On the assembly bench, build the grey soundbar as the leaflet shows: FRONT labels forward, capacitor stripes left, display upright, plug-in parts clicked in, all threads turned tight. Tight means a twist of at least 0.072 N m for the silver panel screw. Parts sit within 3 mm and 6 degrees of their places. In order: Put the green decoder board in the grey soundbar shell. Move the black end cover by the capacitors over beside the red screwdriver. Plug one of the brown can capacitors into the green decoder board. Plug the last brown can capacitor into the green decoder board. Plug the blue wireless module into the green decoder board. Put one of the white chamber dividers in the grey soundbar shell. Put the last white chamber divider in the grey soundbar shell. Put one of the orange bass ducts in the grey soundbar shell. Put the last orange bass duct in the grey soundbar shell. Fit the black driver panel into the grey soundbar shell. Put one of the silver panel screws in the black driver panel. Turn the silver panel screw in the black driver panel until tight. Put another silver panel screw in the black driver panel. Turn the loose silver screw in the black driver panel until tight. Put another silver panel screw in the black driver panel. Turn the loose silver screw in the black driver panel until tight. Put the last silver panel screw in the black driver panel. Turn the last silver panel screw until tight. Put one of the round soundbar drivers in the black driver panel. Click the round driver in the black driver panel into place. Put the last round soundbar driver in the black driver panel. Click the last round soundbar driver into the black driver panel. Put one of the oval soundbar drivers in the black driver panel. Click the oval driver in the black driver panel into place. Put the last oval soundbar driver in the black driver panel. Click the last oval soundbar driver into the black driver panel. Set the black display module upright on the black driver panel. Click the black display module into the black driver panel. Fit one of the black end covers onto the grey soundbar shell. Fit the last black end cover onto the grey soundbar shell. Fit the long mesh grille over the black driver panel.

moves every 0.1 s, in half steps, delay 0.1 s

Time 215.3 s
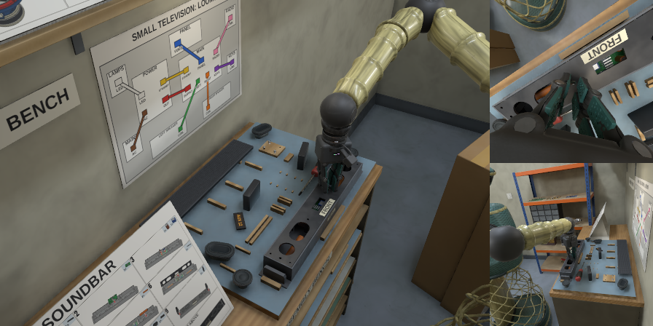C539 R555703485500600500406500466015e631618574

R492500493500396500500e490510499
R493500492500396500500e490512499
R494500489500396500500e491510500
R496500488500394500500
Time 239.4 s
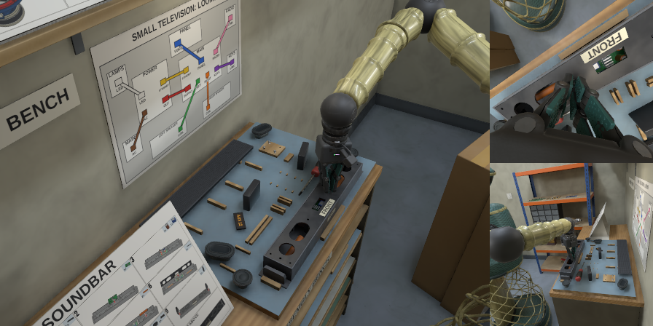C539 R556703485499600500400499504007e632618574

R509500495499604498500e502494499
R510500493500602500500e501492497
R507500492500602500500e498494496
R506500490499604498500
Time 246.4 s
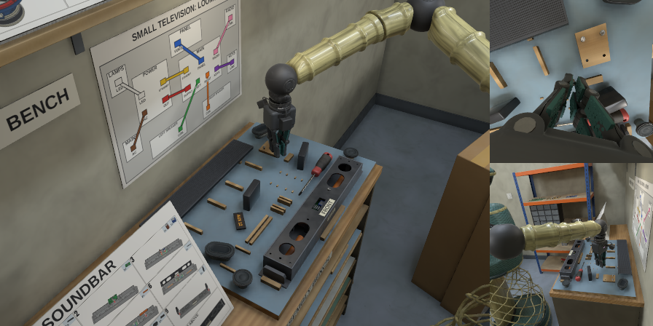C539 R525703522500600500582500557008e630617573

R509490445498394501500e486506496
R509490445500396500500e486508496
R509490445500396500500
R508492443500394500500
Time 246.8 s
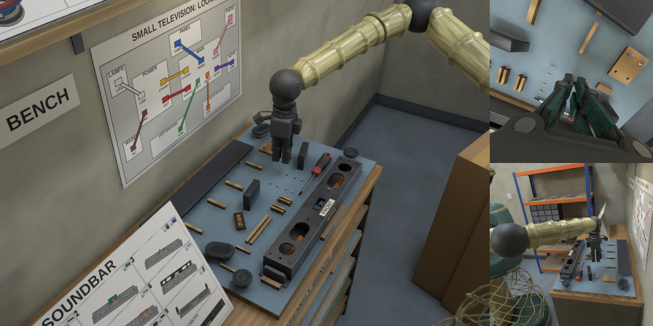C539 R527701509500600500507500600008e627618571

R509490445497394499500
R511492444499394498500
R509492445500396500500
R508494443498394501500e476508490
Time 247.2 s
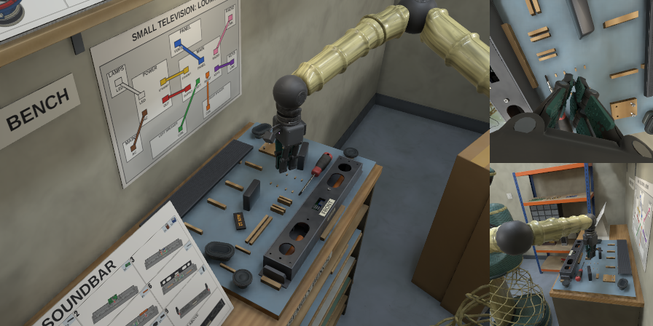C539 R529699497500600500435500576008e622617569

R508494443498394501500e476510490
R510496447500396500500e475506488
R509496445500396500500
R508498443500394500500
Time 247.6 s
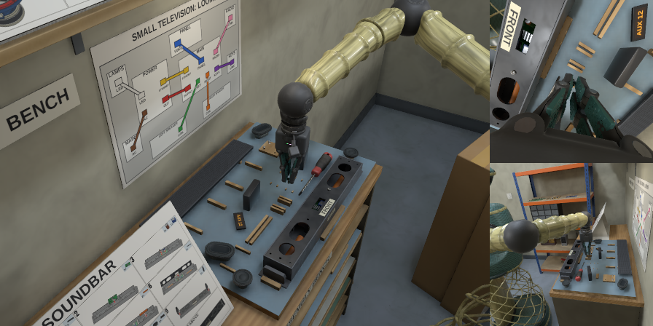C539 R531698485500600500400500507008e617618566

R508498443498394501500
R509498445497394499500
R509496445500396500500e470508482
R509496445500394500500e470510482
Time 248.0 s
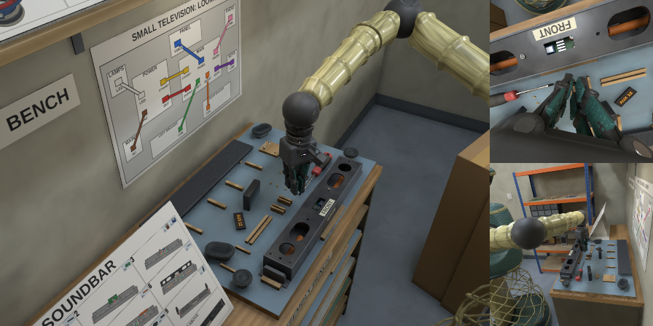C539 R532697475500600499419500441008e610618562

R509498445500394500500e469508480
R509498445500396500500
R509498445498398501500
R507498451498408501500
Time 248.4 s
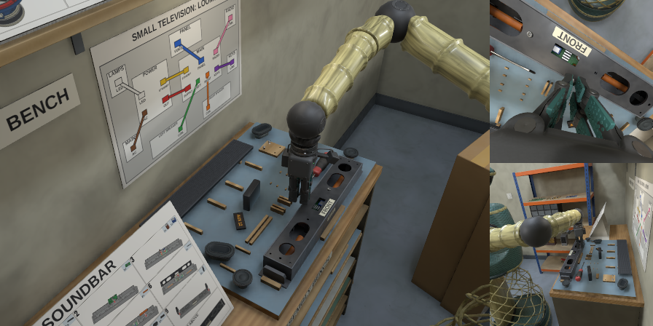C539 R534697462500600500494500400008e604620558

R507498458500420500500
R506498465500434500500
R505498472500450500500e482512487
R504500482500468500500e491508496
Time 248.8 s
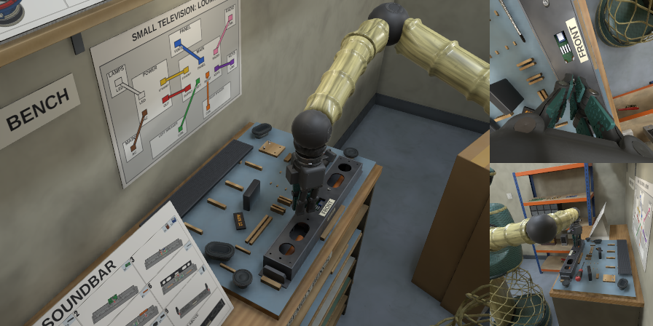C539 R535696454500600500543500410008e599620554

R502500492499482498500e496502497
R500498496500490500500
R501498497500496500500
R499500498500498500500
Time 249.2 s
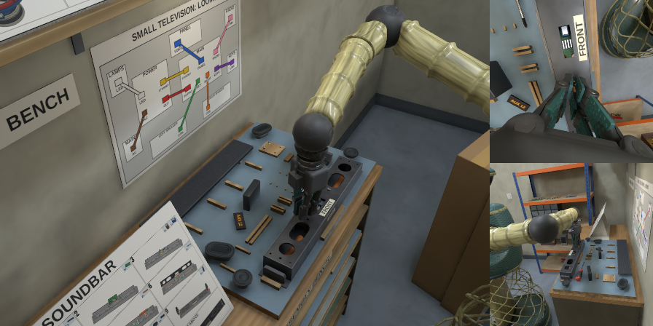C539 R536697453500600500551500414008e598621553

hold
hold
hold
hold
R502510499
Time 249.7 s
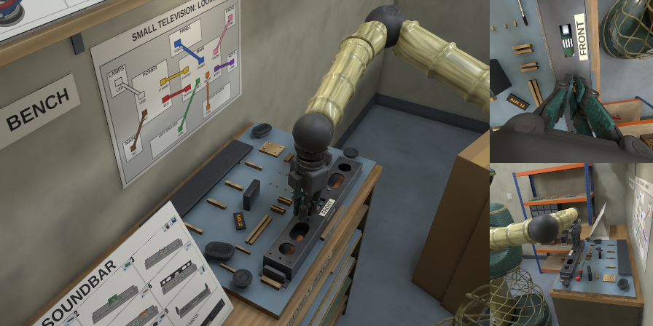C539 R535697453500600500551500414008e598621553

R502518499
R501520497
R499514498
hold
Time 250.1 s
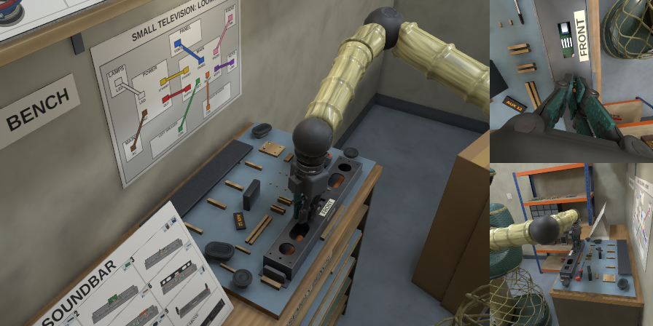C539 R535700452500600500551500414008e597622553

R500502500
hold
hold
R502502499
R502506499
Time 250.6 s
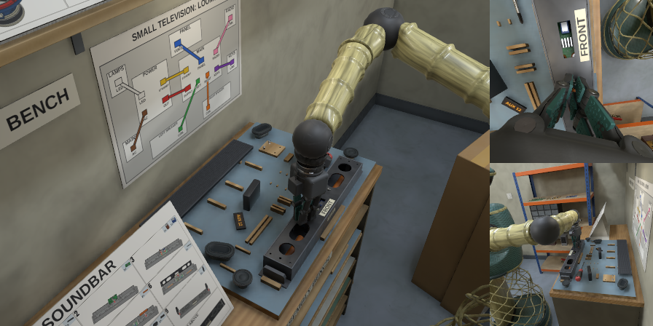C539 R536701453500600500551500414008e597622553

hold
hold
hold
R499506498
R499510498
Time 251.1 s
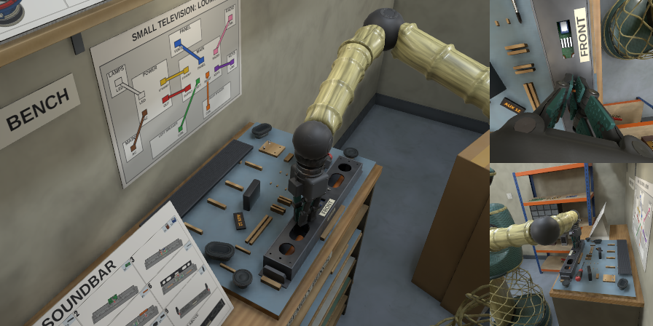C539 R536702452500600500551500414008e597623553

R499508498
hold
hold
R499502503500544500500
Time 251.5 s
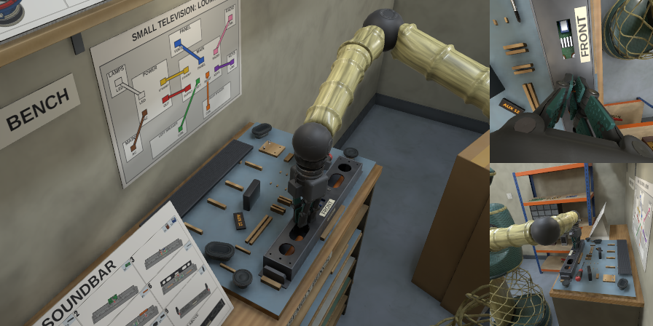C539 R535703452500600500551500414008e597623553

R498502508500588500500e505498504
R499502510500606500500
R501502511500608500500
R503502510500608500500
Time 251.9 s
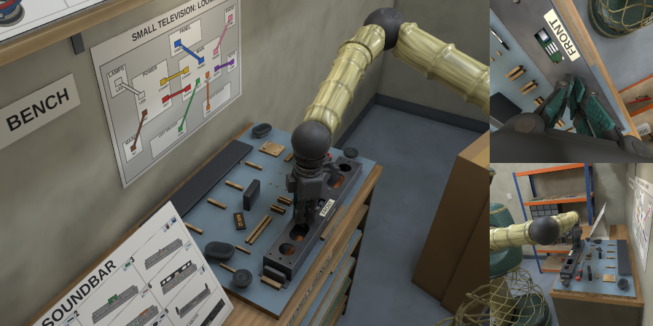C539 R535703454500600499493499400008e598621554

R505502509502608499500e509488504
R507502508502606499500e509490504
R508502507502604499500e509488504
R510502506502604499500e508484502
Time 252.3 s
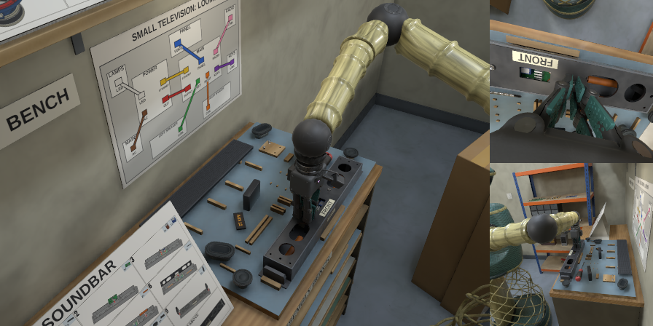C539 R536703456500600499418499443008e600619555

R511502503502604499500e505488502
R510502501502602499500
R512502501500600500500
R511502499500602500500
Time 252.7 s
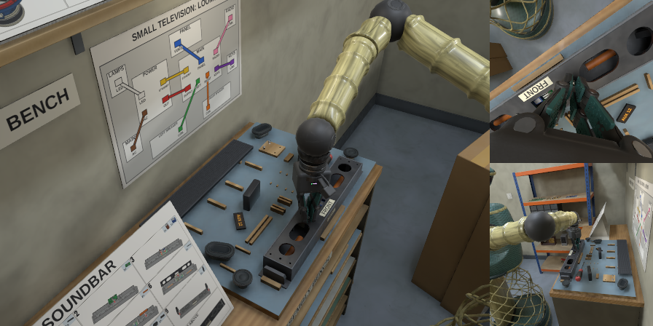C539 R538703457499600499400499506008e602615555

R510502497501602497500
R509502495501602497500e499486494
R507502492502602499500e496490493
R507502492500602500500
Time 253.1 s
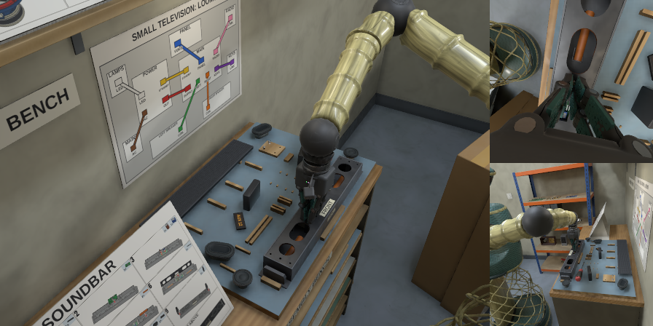C539 R540703456500600500439500579008e602612554

R506502490500602500500
R503502489499602498500
R501502488501604497500e491480484
R499502489502602499500e491482484
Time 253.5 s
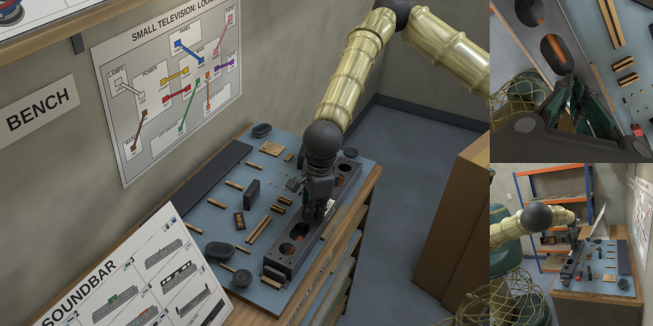C539 R541703454500600500511501599008e601607551

R497502490500602500500e493480483
R495502491500602500500e493478483
R493502492500602500500e492478481
R492502493500604500500e492478481
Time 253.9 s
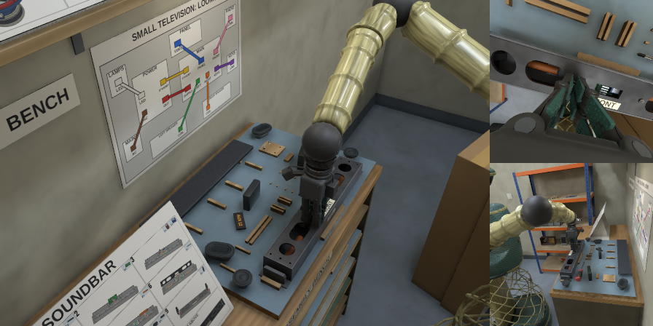C539 R540703452500600500570500572008e599602547

R490502494500606500500e494476481
R489502497500608500500e496472480
R490502499500602500500e497476481
R493502499500566500500
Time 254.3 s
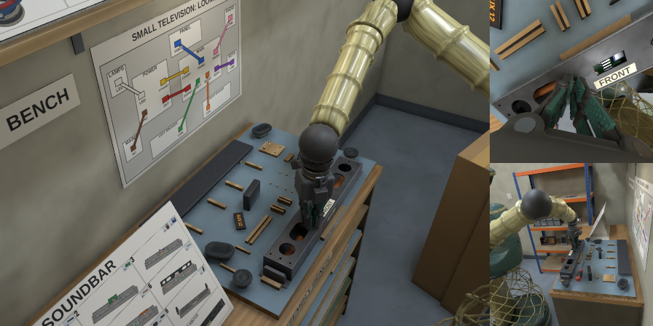C539 R538703451500600500600500501008e599597543

R497502499500526500500
hold
hold
R500500500500498500510
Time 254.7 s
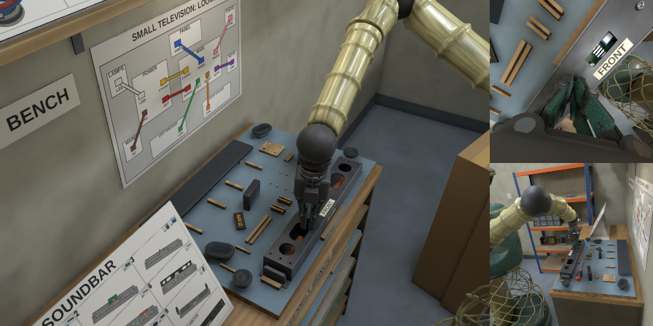C539 R538703451500600500598500480008e598596542

R500500500500498500507
hold
R499500498500500500500
R502500499500480500500
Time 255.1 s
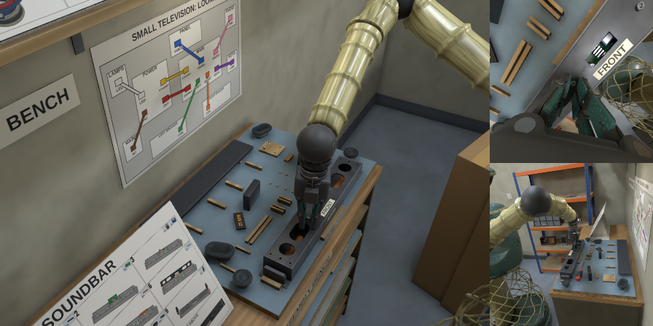C539 R538703451500600500598500481015e598596542

R506500499500438500500
R511500499500406500500
R512500501500394500500e503532523
R511500503500392500500e506530524
